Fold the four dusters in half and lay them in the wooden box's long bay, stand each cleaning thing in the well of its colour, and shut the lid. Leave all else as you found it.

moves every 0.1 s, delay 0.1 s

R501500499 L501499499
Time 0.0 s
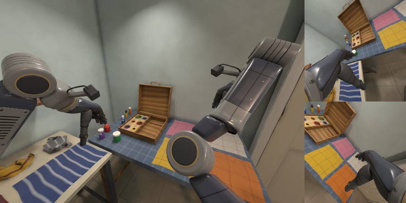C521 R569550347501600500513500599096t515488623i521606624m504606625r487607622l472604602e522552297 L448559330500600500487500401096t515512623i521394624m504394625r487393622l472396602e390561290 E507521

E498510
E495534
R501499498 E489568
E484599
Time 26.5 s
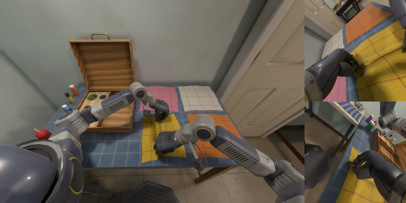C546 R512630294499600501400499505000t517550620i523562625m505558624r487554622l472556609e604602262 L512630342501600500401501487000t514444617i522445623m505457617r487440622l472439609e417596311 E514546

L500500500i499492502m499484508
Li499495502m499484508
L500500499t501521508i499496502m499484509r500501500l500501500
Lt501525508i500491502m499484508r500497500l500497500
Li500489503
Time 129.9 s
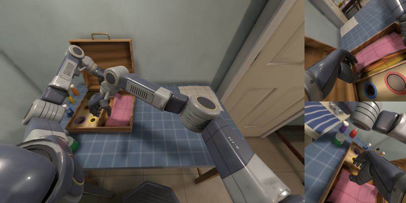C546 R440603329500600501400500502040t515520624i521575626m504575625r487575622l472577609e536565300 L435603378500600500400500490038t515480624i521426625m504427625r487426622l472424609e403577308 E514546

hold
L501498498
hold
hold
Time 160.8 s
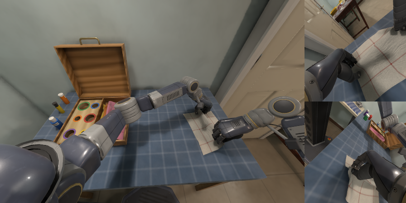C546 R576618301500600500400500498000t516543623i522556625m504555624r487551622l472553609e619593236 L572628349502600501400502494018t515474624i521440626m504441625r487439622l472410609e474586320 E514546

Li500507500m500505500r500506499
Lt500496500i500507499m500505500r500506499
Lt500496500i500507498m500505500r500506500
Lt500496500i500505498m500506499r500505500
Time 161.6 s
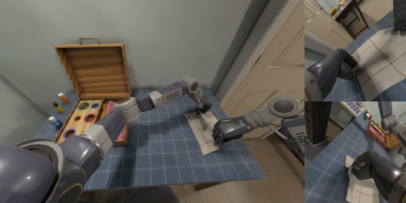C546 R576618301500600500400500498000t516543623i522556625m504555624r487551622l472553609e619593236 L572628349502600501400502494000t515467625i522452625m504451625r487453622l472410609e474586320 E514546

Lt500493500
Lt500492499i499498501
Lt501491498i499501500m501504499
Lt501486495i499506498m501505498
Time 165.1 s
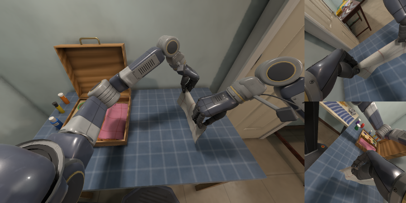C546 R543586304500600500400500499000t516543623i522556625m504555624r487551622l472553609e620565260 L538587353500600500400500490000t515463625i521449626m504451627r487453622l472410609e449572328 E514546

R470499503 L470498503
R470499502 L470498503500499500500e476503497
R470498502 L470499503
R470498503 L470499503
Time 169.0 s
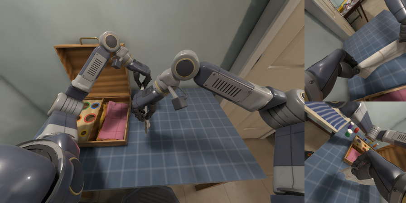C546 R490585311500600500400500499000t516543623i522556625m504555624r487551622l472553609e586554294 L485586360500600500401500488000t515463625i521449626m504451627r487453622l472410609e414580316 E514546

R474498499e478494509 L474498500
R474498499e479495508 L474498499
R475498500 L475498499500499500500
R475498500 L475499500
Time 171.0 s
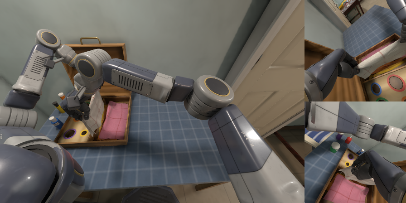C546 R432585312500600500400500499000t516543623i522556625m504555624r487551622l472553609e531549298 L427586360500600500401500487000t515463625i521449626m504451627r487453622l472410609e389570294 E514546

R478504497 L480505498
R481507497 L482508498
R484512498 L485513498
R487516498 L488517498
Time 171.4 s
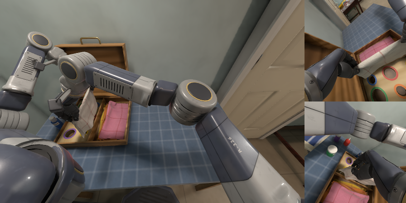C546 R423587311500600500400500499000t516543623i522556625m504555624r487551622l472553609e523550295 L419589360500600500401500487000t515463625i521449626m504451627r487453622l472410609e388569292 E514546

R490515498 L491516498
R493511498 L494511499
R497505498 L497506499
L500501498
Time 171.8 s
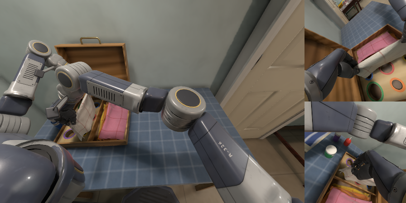C546 R418594311500600501400500499000t516543623i522556625m504555624r487551622l472553609e518554293 L415595360500600500401500487000t515463625i521449626m504451627r487453622l472410609e387573290 E514546

hold
hold
hold
hold
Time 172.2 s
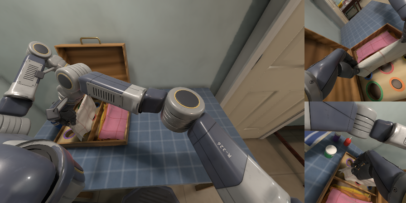C546 R418594311500600501400500499000t516543623i522556625m504555624r487551622l472553609e518554293 L414596360500600500401500487000t515463625i521449626m504451627r487453622l472410609e387573290 E514546

hold
hold
R502502499e499498500 L502501499
R504504499 L504504499
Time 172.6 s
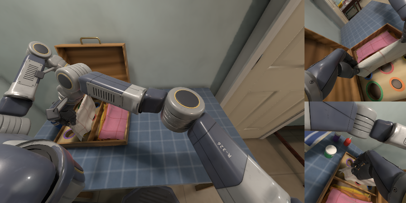C546 R418594311500600501400500499000t516543623i522556625m504555624r487551622l472553609e518554293 L415596360500600500401500487000t515463625i521449626m504451627r487453622l472410609e387573290 E514546

R506507499 L505508499
R508509499 L506510500
R509510499 L508510500500499500500
R510509499 L509509499
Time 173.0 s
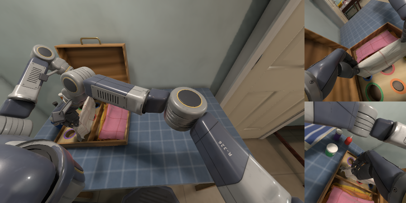C546 R420598311500600501400500500000t516543623i522556625m504555624r487551622l472553609e521555295 L416600360500600500401500487000t515463625i521449626m504451627r487453622l472410609e388576290 E514546

R511508500 L509508499
R512508500 L510506500
R512507500 L511506500e501502501
R513506500 L512506500
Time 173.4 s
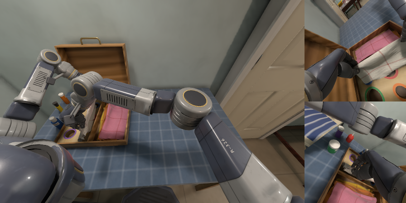C546 R425602312500600501400500500000t516543623i522556625m504555624r487551622l472553609e527558298 L421604360500600500401500487000t515463625i521449626m504451627r487453622l472410609e388579290 E514546

R513506499 L512505500
R514507499 L512505499
R514507500e511503504 L512505499
R513506500e512500503 L512505500
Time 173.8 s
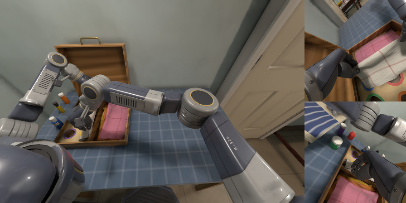C546 R429605312500600501400500499000t516543623i522556625m504555624r487551622l472553609e532559299 L425606361500600500401500487000t515463625i521449626m504451627r487453622l472410609e389580290 E514546

R513506500 L512505500
R513506500 L512505500
R513506499 L512505500
R513507500 L511505499
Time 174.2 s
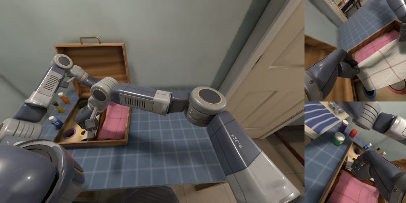C546 R436608312500600501400500500000t516543623i522556625m504555624r487551622l472553609e539560301 L430609361500600500401500487000t515463625i521449626m504451627r487453622l472410609e390583291 E514546

R513507500 L511505499
R512507499 L512505500e502500502
R512506500 L512505500e502500502
R512506500 L511505500
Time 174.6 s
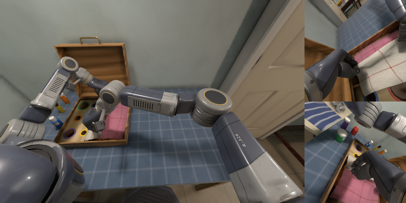C546 R441611313500600501400500499000t516543623i522556625m504555624r487551622l472553609e544562302 L435612361500600500401500487000t515463625i521449626m504451627r487453622l472410609e391584292 E514546

R513507500 L511505500
R513507500 L511505500
R513507499 L511505499
R512507500 L511505499
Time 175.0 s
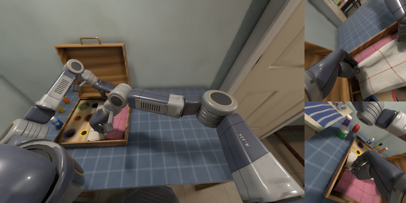C546 R446615313500600501400500499000t516543623i522556625m504555624r487551622l472553609e549564302 L440615362500600500401500487000t515463625i521449626m504451627r487453622l472410609e392586292 E514546

R512507500 L510504500
R512507500 L510504500
R512507499 L510504500
R511506500e508501500 L509503500
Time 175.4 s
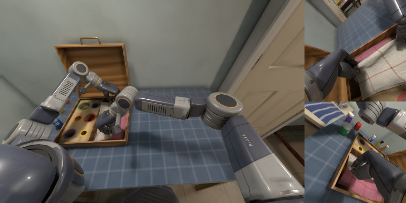C546 R451618314500600501400500499000t516543623i522556625m504555624r487551622l472553609e554567302 L444617362500600500401500487000t515463625i521449626m504451627r487453622l472410609e394588294 E514546

R509504499 L507502499
R507502499 L505501499
R504501499 L503500499
hold
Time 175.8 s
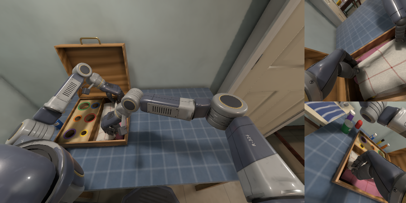C546 R454620314500600501400500500000t516543623i522556625m504555625r487551622l472553609e557567302 L446618362500600500401500487000t515463625i521449626m504451627r487453622l472410609e394588294 E514546

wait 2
Rt500507497i499494498m500499499r500501500l500501500 Lt501485494i499508497m500504496r500498500l500502501
Rt500499499i499500499m500503500r500506500l500506500 Lt501494497i500499499m500496498r499492500l500507502
Rt499490501i499506500m500508501r500508499l500508500 Lt500505499i500489501m500485501r499483502l502517501
Rt499487502i500508500m500509501r500512500l500511500 Lt500509500i500489499m500485500r499487500l501520500
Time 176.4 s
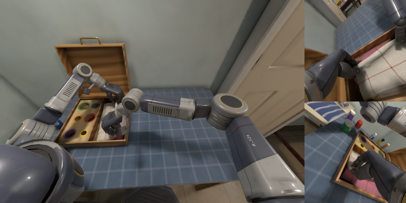C546 R454620314500600501400500499000t516542622i521557625m504556624r487555622l472557609e557567302 L447618362500600500401500487000t515462624i521448626m504448626r487449622l472414610e394588294 E514546

Rt499488502i500508501m500507501r500509500l501508500 Lt500511501i500487500m500489500r500493500l500512499
Ri500504500l501506500 Lt500506501i500494500m500496499r500495499
Rt500498500i500501500m500501500 Lt500502500m500499499r501496500l500503499
Rl500501500
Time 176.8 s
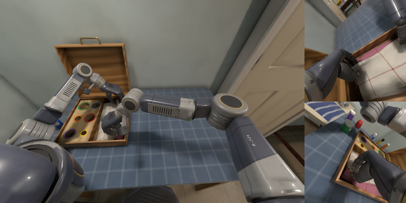C546 R454620314500600501400500499021t515529624i521565625m504565626r487565622l473567609e557567302 L447618362500600500401500487022t515472625i521435626m504435626r487437622l472430610e394588294 E514546

R502499499 L503499499
R505497499 L506498499
R508496499 L510497499
R509495500 L512495500
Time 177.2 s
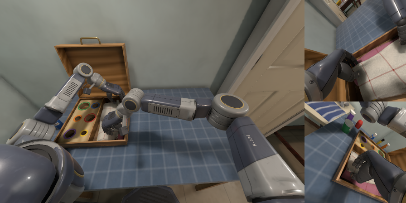C546 R455620314500600501400500499021t515529624i521565625m504565625r487565622l473567609e558567302 L448618362500600500401500487021t515471624i521435626m504435625r488435622l472433609e395588294 E514546

R509493500 L513494500
R510491500 L513492499
R509488499t500497500i500503500m500503500r500503500l500503500 L513489499t500502500i500497500m500498500r500497500l500497500e502494506
R508483498 L511484498e501490507
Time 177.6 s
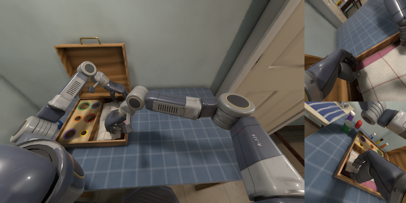C546 R459617314500600501400500499021t515529624i521565625m504565625r487565622l473567609e561566302 L453616363500600500401500487021t515471624i521435626m504435625r488435622l472433609e396588297 E514546

R508478497t500495500i500505500m500505500r500505500l500505500 L508480497t500504500i500495500m500495500r500495500l500495500e500489506
R506474496i500503500 L506475495e499488505
R505474494t500493500i500507500m500507500r500507500l500507500 L504473494t500507500i500494500m500493500r500493500l500493500
R506474493t500494500l500506500 L502474493t500507500i500494500m500494500l500494500
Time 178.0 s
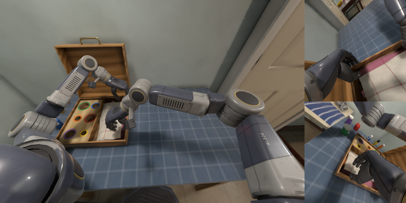C546 R462607313500600501400500499031t515524624i521570625m504570625r487570622l473572609e565560301 L457606362500600500401500487030t515475624i521430626m504430625r488430622l472428609e396582299 E514546

R505480494e504488499 L501480494t500505500
L501490496
R501498499
hold
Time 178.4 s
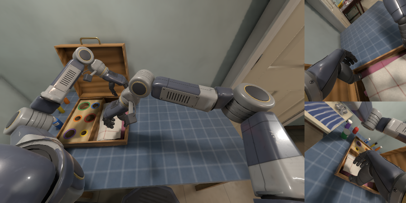C546 R463600312500600501400500500041t515519624i521575625m504575625r487575622l473578609e566556301 L457599360500600500401500487041t515481624i521425626m504425625r488425622l472423609e395579300 E514546

hold
R509498497500501500500 L504497497500498500500t500501500r500499500l500499500
R519496496500503500500 L507494496500496500500t500502500i500498500m500498500r500498500l500498500
R530494496500504500500 L511490495501493500500
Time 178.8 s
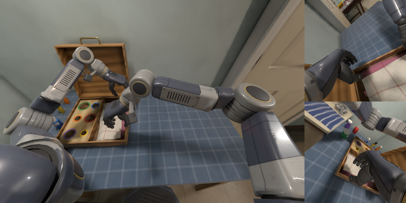C546 R466599311500600500400500501041t515519624i521575625m504575625r487575622l473578609e570556300 L458599359500600499401500485042t515481624i521425626m504425625r487424622l472422609e395579300 E514546

R537493495500505500500e534496490 L513488494501491500500t500503500i500497500m500497500r500497500l501497500
R542492494500507500500e541493485 L514487493500490500500
R544492493499507500500e542495482 L514488493500489500500t500504500i500497500m500497500r500497500l500497500e498491501
R545493492499507500500e540498479 L514489494500489500500l500498500
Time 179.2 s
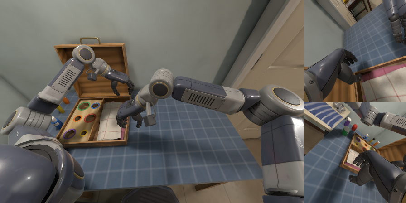C546 R482596309500600501400499510041t515519624i521575625m504575625r487575622l473578609e587554294 L463594357500600500404500471048t515484624i521422626m504421625r487421622l473419609e394576300 E514546

R545495492500507499500e540499476 L513490495500489500500
R545496492500508499500e538500473 L512493496500490500500
R545497491499510500500e539501468 L511494497500491500500
R546498490499511500500e537502464 L511495498500491499500
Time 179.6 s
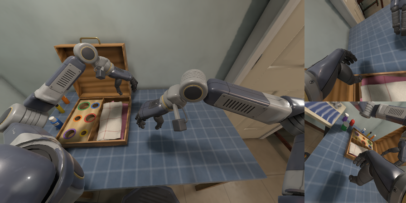C546 R502594306500600500402500522041t515519624i521575625m504575625r487575622l473578609e604554281 L468591356500600500410500456052t514487624i521420626m504420625r487420622l473417609e394574300 E514546

R546498490500511499500e535502461 L511495498501491500500
R545497490500511499500e532502458 L511495497501492500500
R544497490500510500500e529505455 L510495497500492500500
R544498490500510500500e527507451 L510496498500491500500
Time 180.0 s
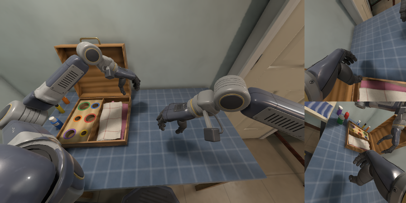C546 R519594303500600500407500536041t515519624i521575625m504575625r487575622l473578609e616555267 L472589355500600501416500446052t514487624i521420626m504420625r487420622l473417609e394572301 E514546

R545499489500511499500 L510496498500491500500
R545498489499511499500 L509496499500492500500
R544498489499511500500e513511448 L508496499500492500500
R544499488500511500500e508510446 L508497499500492500500
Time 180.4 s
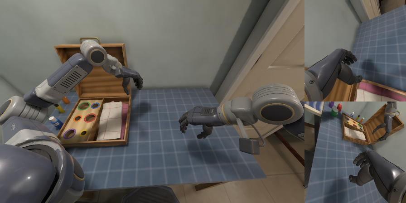C546 R541593298500600500415500553041t515519624i521575625m504575625r487575622l473578609e627560239 L477587355500600500425500434052t514487624i521420626m504420625r487420622l473417609e395568304 E514546

R544499488500511499500e505512447 L507497499500492500500
R545499488500511499500e499512451 L507498499500491500500
R544499487499510500500e496512452 L507498499500491500500
R541499488500510500500e493511457 L506498500501492500500
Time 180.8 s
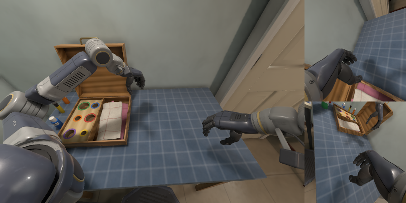C546 R561592292500600500425500566041t515519624i521575625m504575625r487575622l473578609e626566216 L480586355500600500434500425052t514487624i521420626m504420625r487420622l473417609e397565306 E514546

R537499488500509499500e492509464 L504499500501493500500
R530499490499508499500e493506474 L503500500500495500500
R521499493499506500500e495503482 L502499500500496500500
R511500496
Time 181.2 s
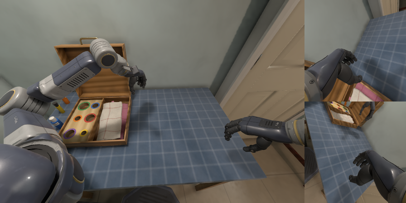C546 R576592288499600500434500576041t515519624i521575625m504575625r487575622l473578609e623569203 L482586356500600500441500419052t514487624i521420626m504420625r487420622l473417609e398563308 E514546

hold
R499499500500500499500
R499499500
hold
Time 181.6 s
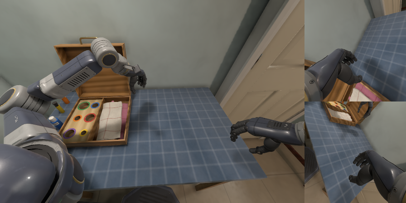C546 R578592287500600500435500576041t515519624i521575625m504575625r487575622l473578609e623569203 L482585356500600501442500418052t514487624i521420626m504420625r487420622l473417609e398562308 E514546

hold
R499500499 L499500499
hold
hold
R499499499
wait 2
B500500503
B500502511
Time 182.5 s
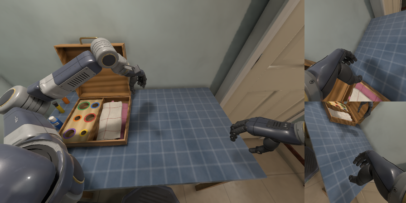C546 R578592287500600500435500576041t515519624i521575625m504575625r487575622l473578609e623568203 L482586356500600500442500418052t514487624i521420626m504420625r487420622l473417609e398563308 E514546

B499504524
B499505536
B499506547
B498508557
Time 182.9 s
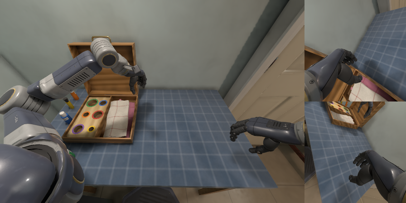C546 R578592287500600500435500576041t515519624i521575625m504575625r487575622l473578609e623568200 L482586356500600501442500418052t514487624i521420626m504420625r487420622l473417609e400563309 E514546

B498510565
B498510570
B497510574
B497511576
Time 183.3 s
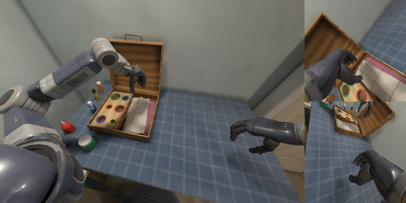C546 R578592287500600499435500576041t515519624i521575625m504575625r487575622l473578609e623568199 L482586356500600500442500418052t514487624i521420626m504420625r487420622l473417609e401563310 E514546

B497511575
B498510572
B498509567
B498508561
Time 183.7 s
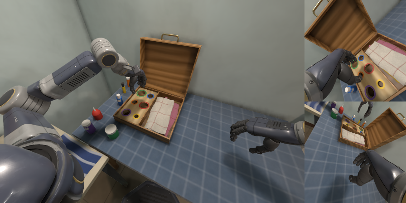C546 R578592287500600499435500576041t515519624i521575625m504575625r487575622l473578609e623568199 L482586356500600500442500418052t514487624i521420626m504420625r487420622l473417609e401563310 E514546

B498507552
B499506542
B499505530
B500503518
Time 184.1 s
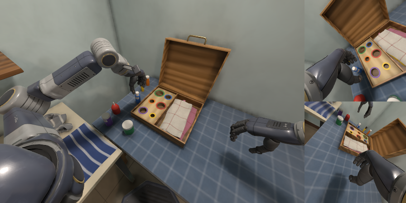C546 R578592287500600499435500576041t515519624i521575625m504575625r487575622l473578609e623568201 L482586356500600501442501418052t514487624i521420626m504420625r487420622l473417609e400563309 E514546

hold
hold
hold
hold
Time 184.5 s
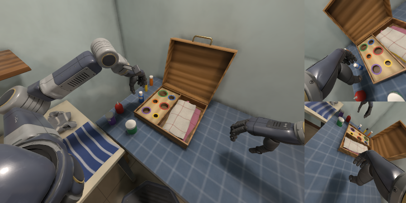C546 R578592287500600499435500576041t515519624i521575625m504575625r487575622l473578609e623568203 L482586356500600500442500418052t514487624i521420626m504420625r487420622l473417609e398563308 E514546

hold
hold
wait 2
E499500
E493500
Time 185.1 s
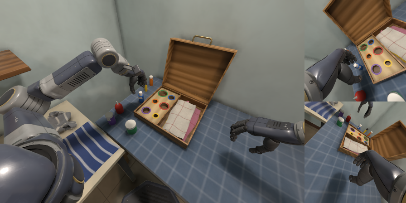C546 R578592287500600500435500576041t515519624i521575625m504575625r487575622l473578609e623568203 L482586356500600500442500418052t514487624i521420626m504420625r487420622l473417609e398563308 E514546

E488500
E488500
hold
hold
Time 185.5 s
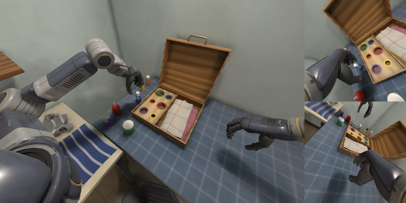C546 R575592290500600500433500574041t515519624i521575625m504575625r487575622l473578609e624568207 L477586355500600500445500416052t514487624i521420626m504420625r487420622l473417609e395563304 E512546

hold
hold
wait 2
L499500508
L498501519
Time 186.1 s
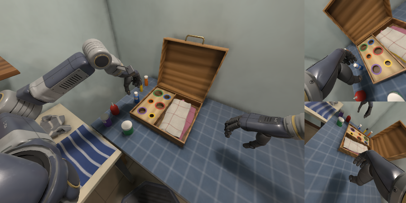C546 R575592291500600500432500573041t515519624i521575625m504575625r487575622l473578609e624568209 L476586355500600500446500416052t514487624i521420626m504420625r487420622l473417609e394563303 E511546

L497505528
L497508532
L497511532e511504510
L498514528e509504508
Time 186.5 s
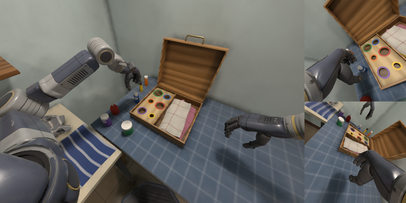C546 R575592291500600500432500573041t515519624i521575625m504575625r487575622l473578609e624568209 L475588368500600500446500416052t514487624i521420626m504420625r487420622l473417609e399565307 E511546

L498518520
L498520513
L499521506500500500500
L499522501
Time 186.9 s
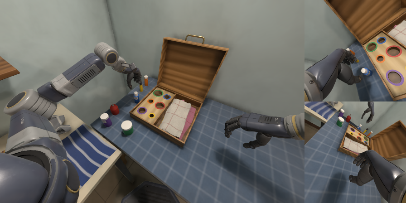C546 R575591291500600500432500573041t515519624i521575625m504575625r487575622l473578609e624568209 L474595376500600500446500416052t514487624i521420626m504420625r487420622l473417609e401567308 E511546

L500521499
L500517499
L500509499
L499502499
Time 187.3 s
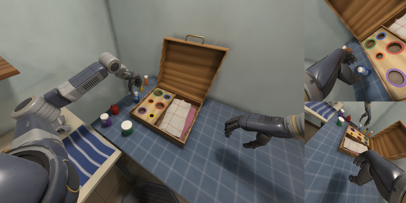C546 R575591291500600500432500573041t515519624i521575625m504575625r487575622l473578609e624568209 L474604377500600500446500416052t514487624i521420626m504420625r487420622l473417609e401573307 E511546

hold
hold
hold
L500504499e499499499
L499508499
